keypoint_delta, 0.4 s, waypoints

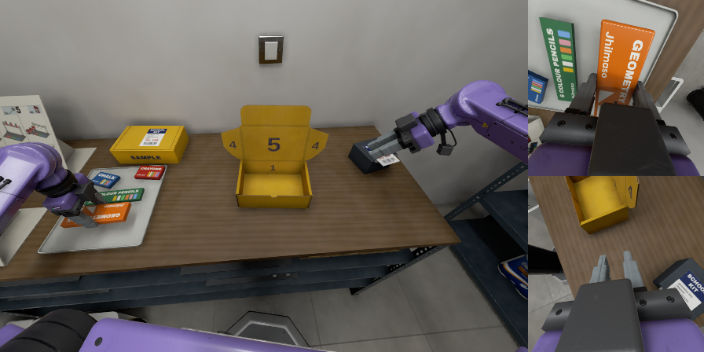R 319 379 424, -64 75 13, 20 0 98, 26. L -484 496 287, -1 100 1, 12 1 -99, 60. Base. Head 7 49. Camera 579, 0 76 65, 100 0 0

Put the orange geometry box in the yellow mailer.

R500500500 L669473495499499503507500495 B500500500
